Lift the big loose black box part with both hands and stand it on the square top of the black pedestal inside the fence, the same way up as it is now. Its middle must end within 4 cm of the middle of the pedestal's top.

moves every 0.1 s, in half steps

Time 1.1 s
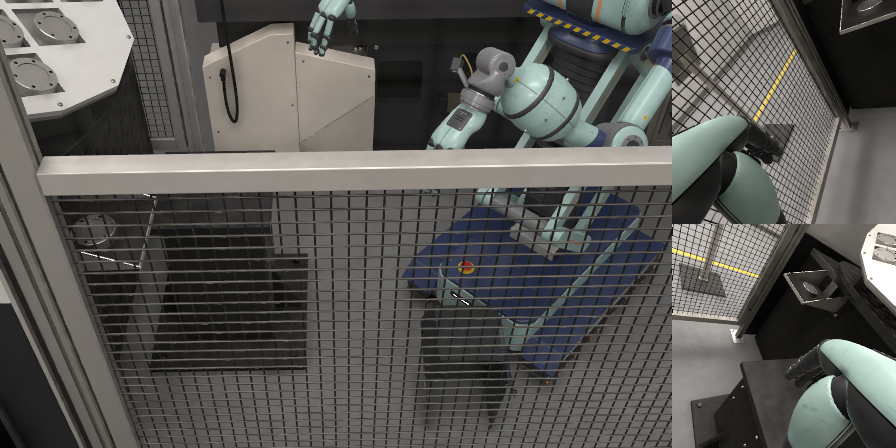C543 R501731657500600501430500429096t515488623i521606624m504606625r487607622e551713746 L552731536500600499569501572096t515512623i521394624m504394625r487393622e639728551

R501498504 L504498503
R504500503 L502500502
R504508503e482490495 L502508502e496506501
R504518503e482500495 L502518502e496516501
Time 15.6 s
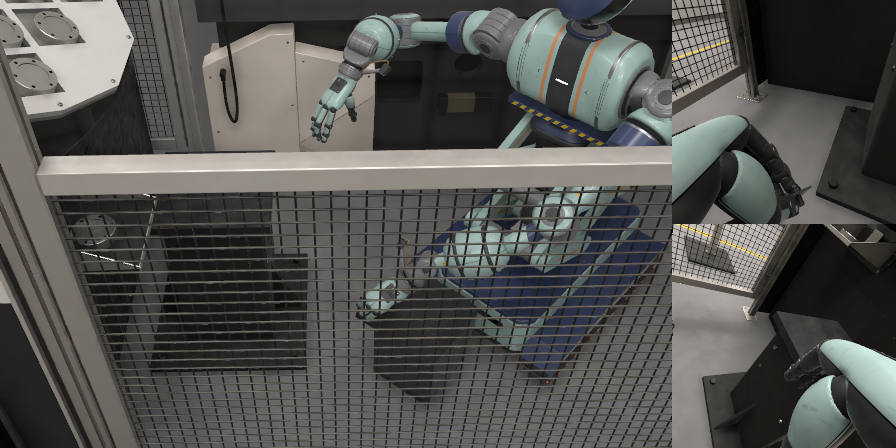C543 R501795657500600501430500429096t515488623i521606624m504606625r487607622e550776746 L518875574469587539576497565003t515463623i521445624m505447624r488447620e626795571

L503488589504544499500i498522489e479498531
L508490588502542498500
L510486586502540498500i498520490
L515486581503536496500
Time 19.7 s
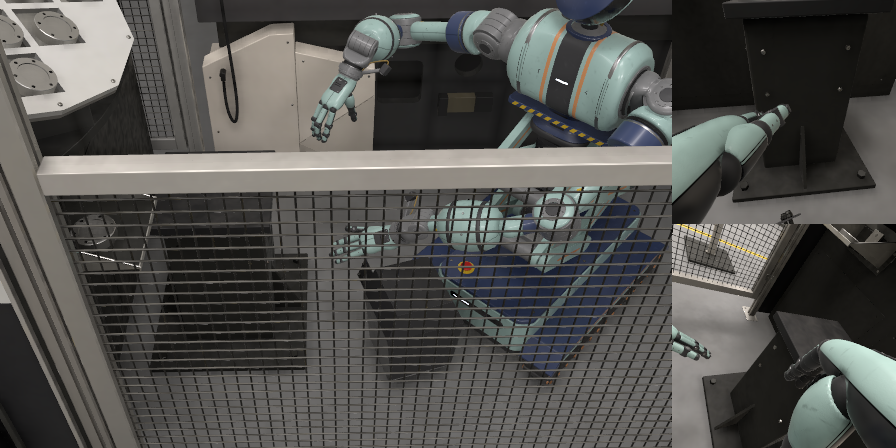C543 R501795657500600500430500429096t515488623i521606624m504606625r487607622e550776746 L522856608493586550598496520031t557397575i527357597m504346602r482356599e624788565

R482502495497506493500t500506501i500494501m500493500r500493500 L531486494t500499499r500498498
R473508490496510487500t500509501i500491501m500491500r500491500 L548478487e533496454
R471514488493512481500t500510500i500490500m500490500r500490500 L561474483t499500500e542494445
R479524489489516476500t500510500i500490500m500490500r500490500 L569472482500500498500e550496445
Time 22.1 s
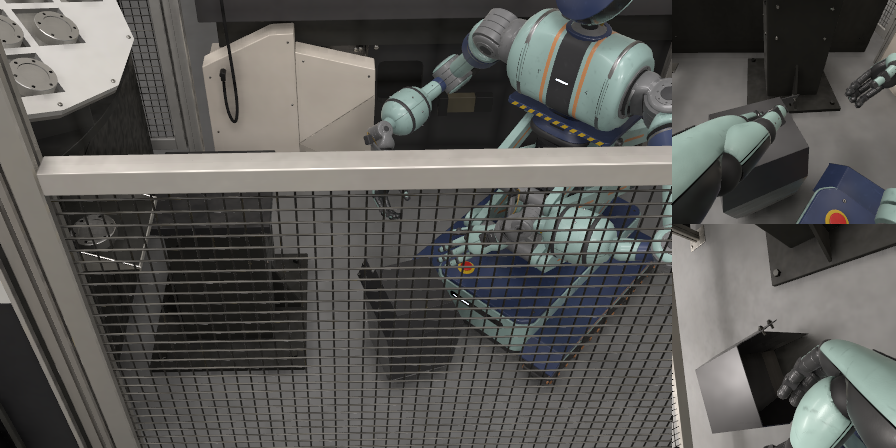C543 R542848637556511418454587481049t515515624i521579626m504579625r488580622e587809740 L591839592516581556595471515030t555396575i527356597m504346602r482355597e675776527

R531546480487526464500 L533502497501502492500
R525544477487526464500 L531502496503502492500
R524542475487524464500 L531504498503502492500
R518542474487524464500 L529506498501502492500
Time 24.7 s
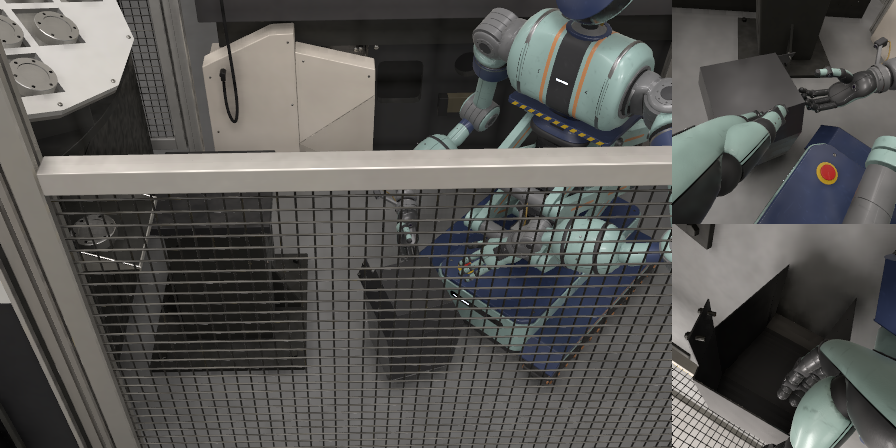C543 R547869616508469405503595469047t515516624i521577626m504579625r488579622e605825715 L603847591530575559589456510030t555396575i527356597m504346602r482355597e680776526

R500496458t500502500i500497500m500498500r500498500e477508476
R503498452t499502500i500497500m500495500r500496500e469506479
R503498448t499500500i500498500r500496500e471508474
R506498446t500503500i500496500m500495500r500495500
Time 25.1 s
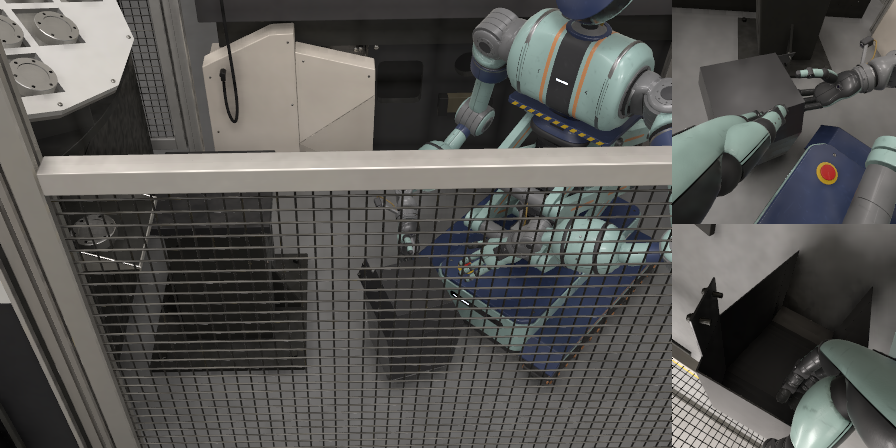C543 R547868606508469405503595469037t515521624i521573625m504574625r488574622e601827711 L603847591530575559589456510030t555396575i527356597m504346602r482355597e680776526

R507498451t500503500i500496500m500496500r500496500
R506498456t500503500i500498500m500499500r500496500e478506471
R503500466t501517496i500491498m500496499r500496500e475502478
R501498476t500501500i500498500m500498500r500498500e481502479
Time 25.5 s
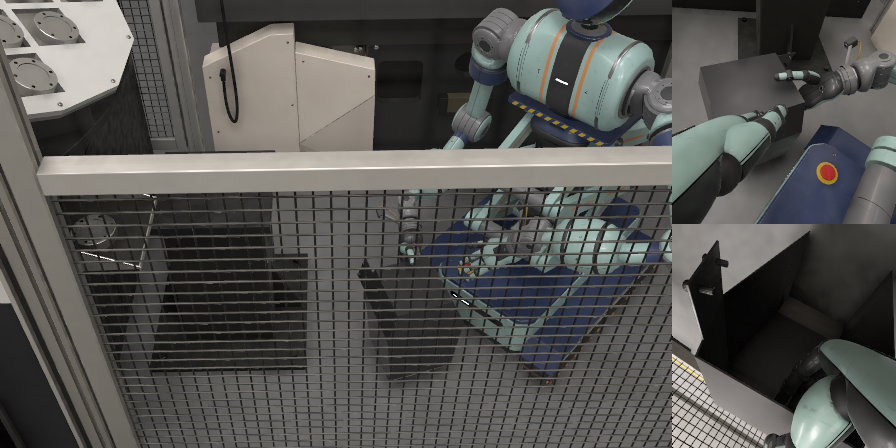C543 R548868596508469405503595469026t515528623i521567625m504570625r488568622e598828706 L603847591530575559589456510030t555396575i527356597m504346602r482355597e680776526

R502498486t500498501r500499500e490504482
Rt501510497i500493498m500496499
Rt500498501i500500501m500500501
R502498502t499498501i500500501m500497501r500498500
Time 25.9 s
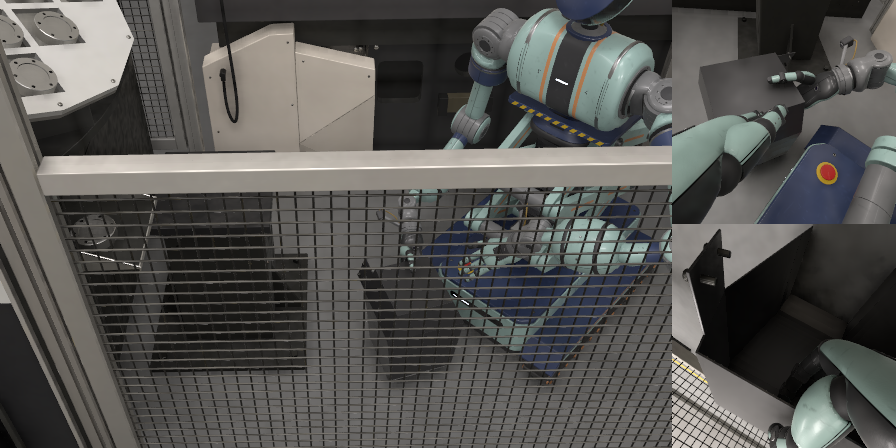C543 R548868594508469405503595469015t516535622i521562624m504567625r488567622e598828704 L603847591530575559589456510030t555396575i527356597m504346602r482355597e680776526

Rt499497502i500499501m500497501r500495500
Rt500503501i500495500m500495500r500495500
Rt500504500i500495500m500494500r500495500
Rt500505500i500495500m500494500r500495500
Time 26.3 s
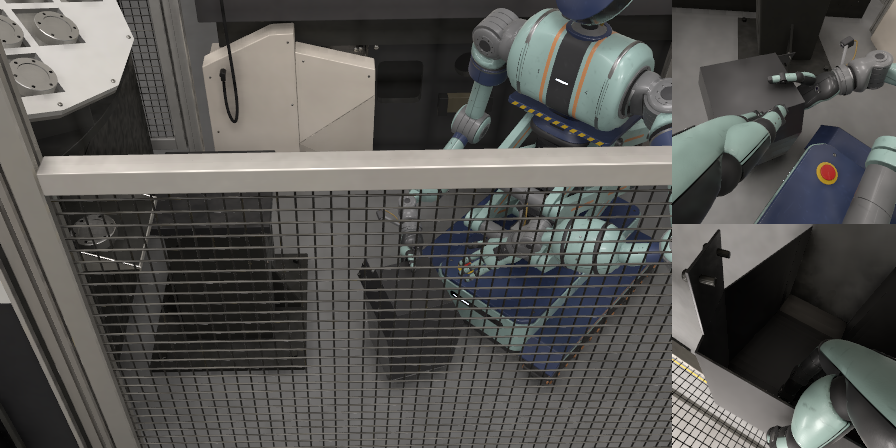C543 R548868594508469405503595469014t515532625i521560626m504562626r488562622e598828705 L603847591530575559589456510030t555396575i527356597m504346602r482355597e680776526

Rt500505500i500495500m500494500r500495500
Rt500504500i500494500m500494500r500495500
Rt500505500i500494500m500494500r500495500
Rt500505500i500500499m500499500r500495500
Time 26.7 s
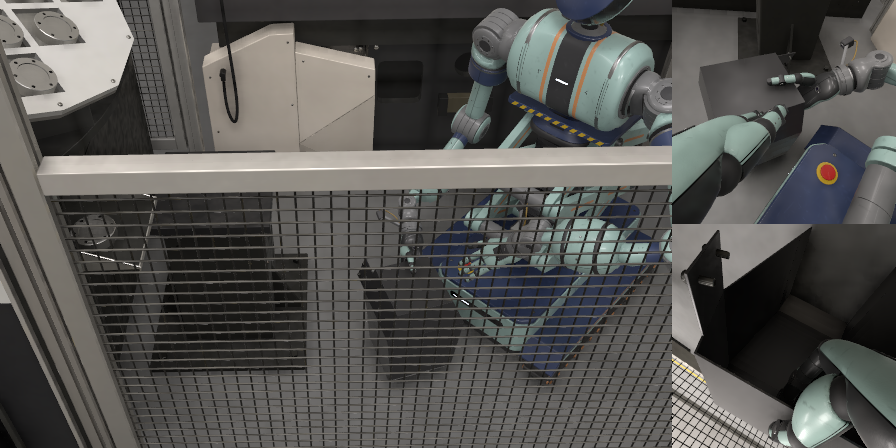C543 R548869594508469405503595469003t515538625i521555626m504556626r488555622e598828705 L603847591530575559589456510030t555396575i527356597m504346602r482355597e680776526

Rt500505500m500500499r500495500
Rt501514495i499488496m500493497r500497499
Rt504529485i498478492m501487494r501494497
Rt507541473i498471485m501483491r501491496
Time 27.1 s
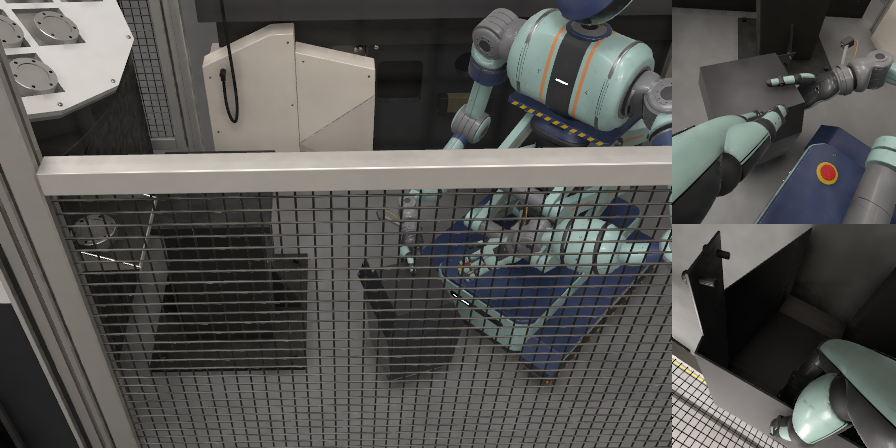C543 R548869594508469405503595470000t515540624i522554626m504555626r487554622e598828705 L603847591530575559589456510030t555396575i527356597m504346602r482355597e680776526

Rt506541474i497472485m501485492r501492496
Rr501493497
Ri497474486
hold
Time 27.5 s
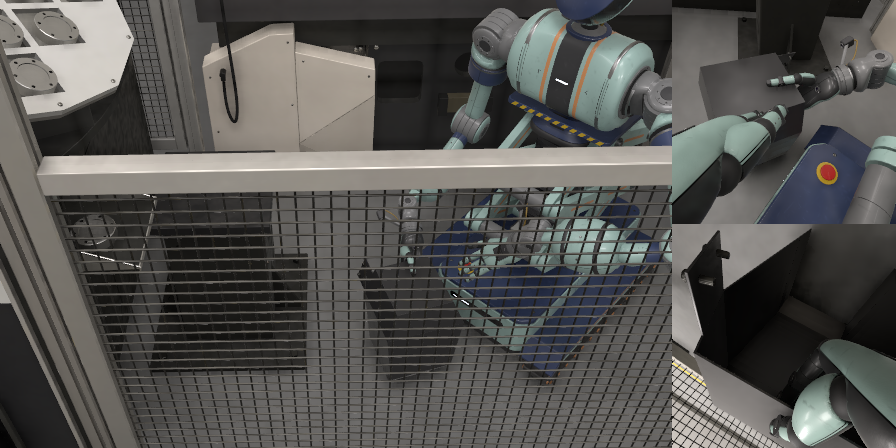C543 R548869594508470405502596470000t516540624i521553626m508554625r487552622e598828705 L603847591530575559589456510030t555396575i527356597m504346602r482355597e680776526

R500496500 L502502502
R495494495496506499500 L500516502
R487492490496512499500e494502489 L498534502
R482492485496516499500e487500490 L498548502
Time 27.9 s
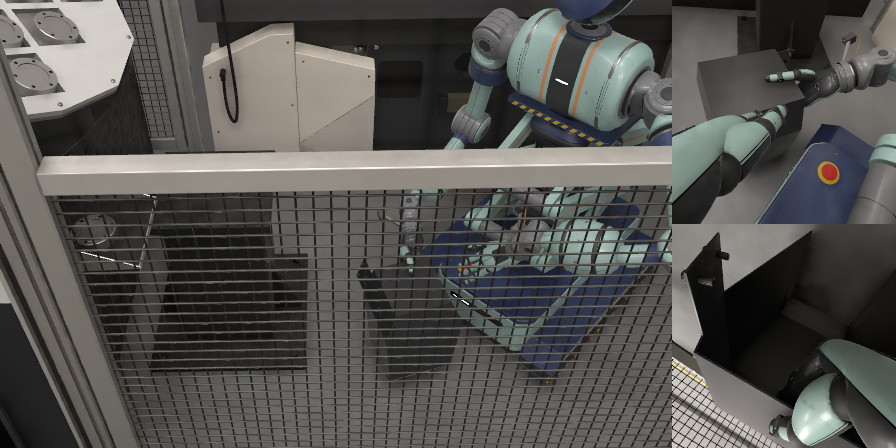C543 R547868593505471405501596471000t516540624i522553626m508554625r487552621e597828705 L603851591530575559589456510030t555396575i527356597m504346602r482355597e679778527

R478494483496520499500e494502483 L498558502
R477496480496524501500e499504478 L496566501
R475498480496526501500e495504477 L494570501
R474498482498524500500e491504477 L496566501
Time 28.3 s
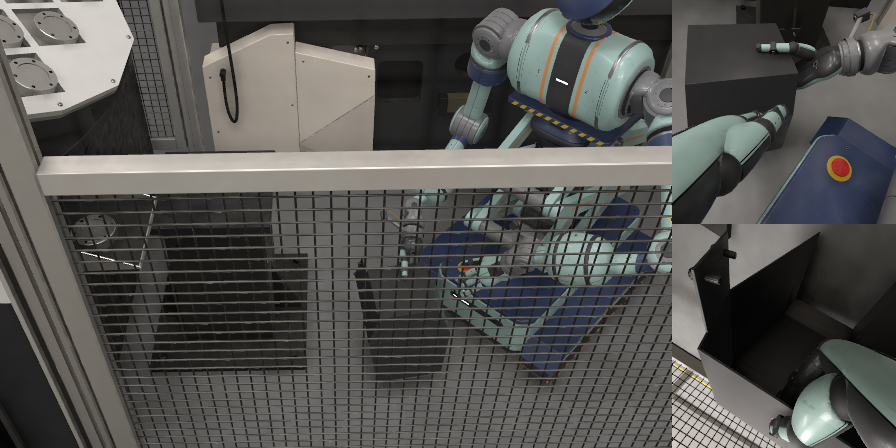C543 R542868589489470405496595470000t516540624i522553626m508553625r488550621e596828703 L601865591531575559589456510030t555396575i527356597m504346602r482355597e676784530

R478500485498520500500e491504477 L496556501
R484500488496516499500e493504477 L498544502
R487502490496512501500e493504479 L498534502
Rt506543473m497486492r501497499e499504482 L498518502
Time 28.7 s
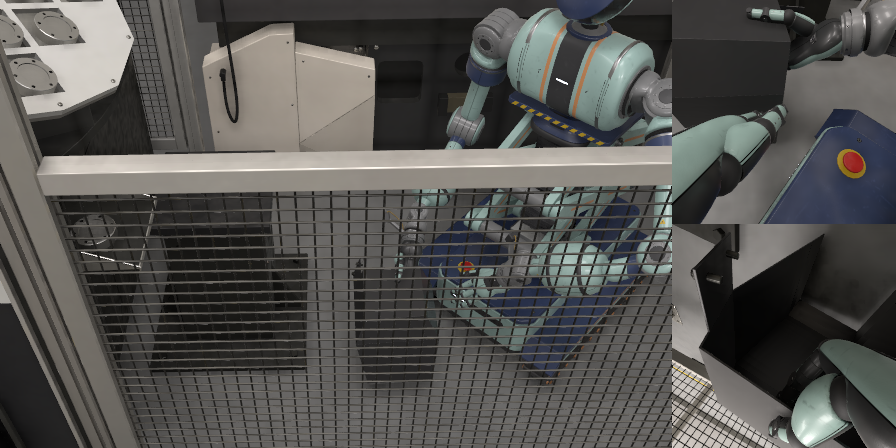C543 R537867586478470407493595471000t516539624i521552625m508552625r488549620e593828702 L601875591530575559589456510030t555396575i527356597m504346602r482355597e674789534

hold
R500502500498502500500t507543473i497476487m498489494r500499500
Rm501493496 L502498500
Rm502494497
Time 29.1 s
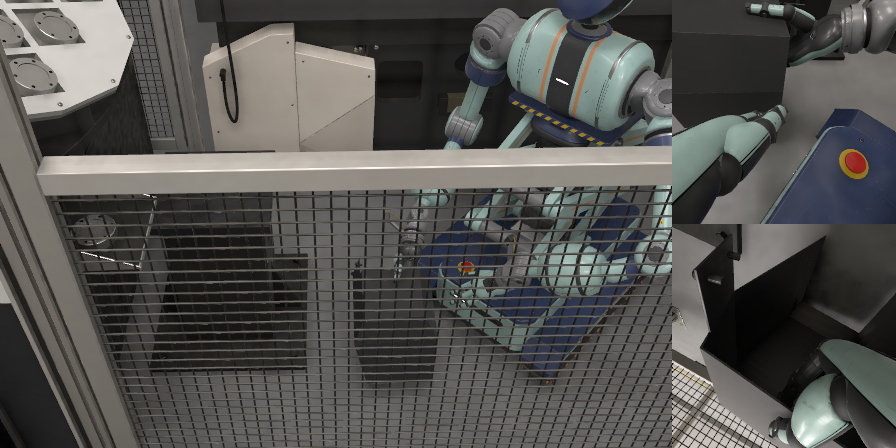C543 R537867586477470407492596471000t516538624i521551625m503550624r488548620e592828702 L600876591530575559589456510030t555396575i527356597m504346602r482355597e673790534

L500500500
L492508501
Rm500492496r500498499 L482516501
L472520500500498500500
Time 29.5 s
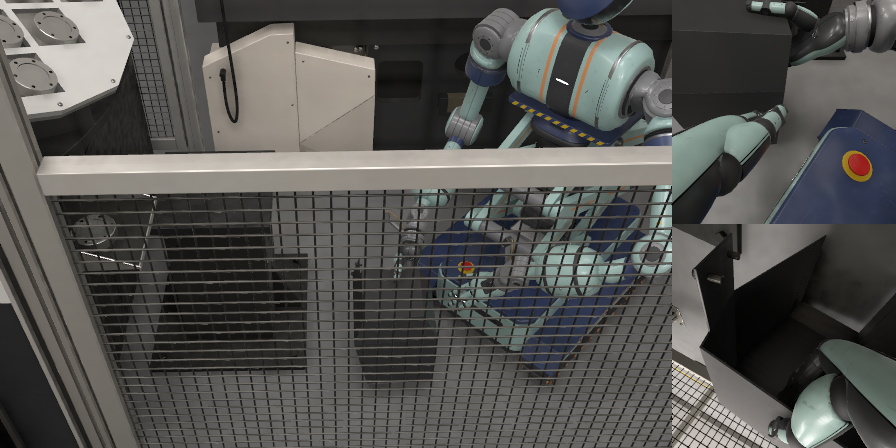C543 R537867586477470407493595471000t516538624i521551625m505551624r488548620e593828702 L599878591530575559589456510030t555396575i527356597m504346602r482355597e672791535

L466520499500496500500
L462518501
Rm500493497 L459518502500498500500
L461514502
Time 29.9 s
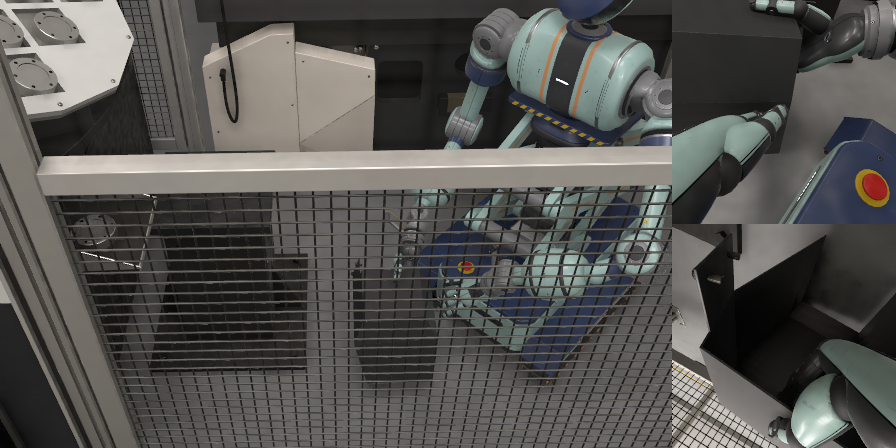C543 R537867586477470407493595471000t516538624i521551625m504551624r488548620e593828702 L590882591529575560589456512030t555396575i527356597m504346602r482355597e665794539

L467510501
Rm501495497 L473506502
L477502503i501498498m502498497
L486498502i503498497
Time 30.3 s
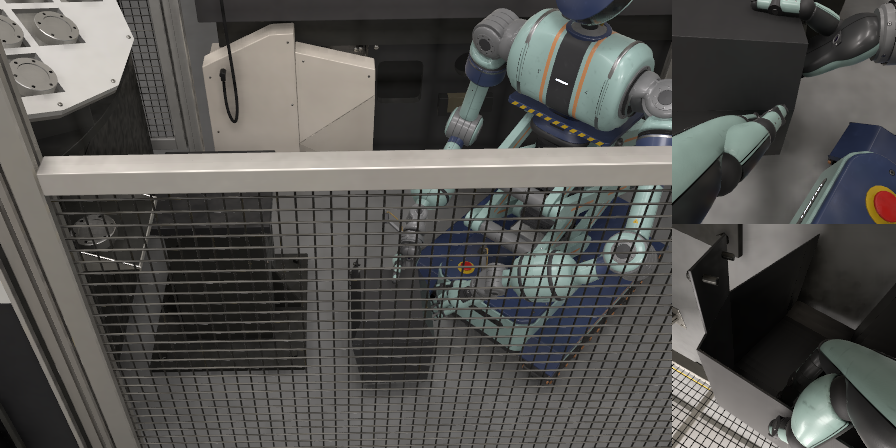C543 R536868586477471407492596472000t516539624i521552625m503552624r487550621e593828702 L585885591530574560588455512027t555396575i524360601m503349605r482355597e660796542

Rt505543474m501492497r501496498 L492494501m503496496
Li504496496m502496496
Li504495494m502496495
Ri497474486m502490495r501494497 Li504494493m502497496
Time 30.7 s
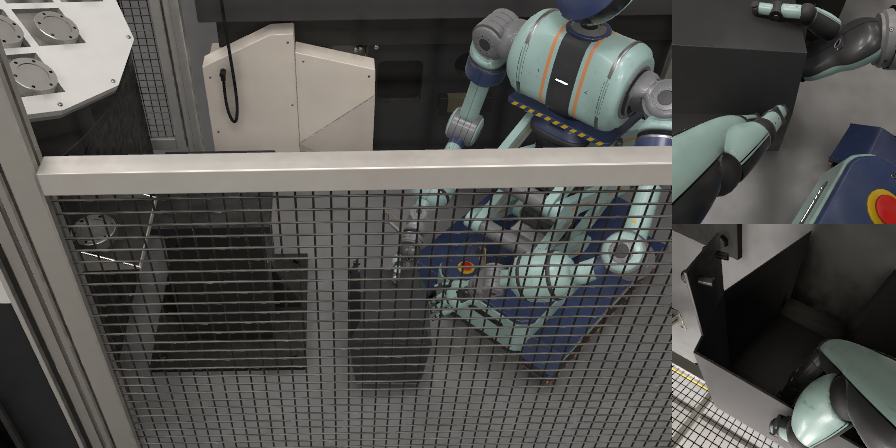C543 R536869586476471407492596472000t516540624i522553626m503553625r487552621e593828702 L585885591530574560588454512027t555396575i525360602m504348604r482355597e659796542

R507484497494500499500 L496484501m502496495
R507478497492500501500 L494474501i504493491e493488495
R505464497488498502500 L492460501m502496495
R505450497483498504500t505541474m500488494 L490448503i505493490
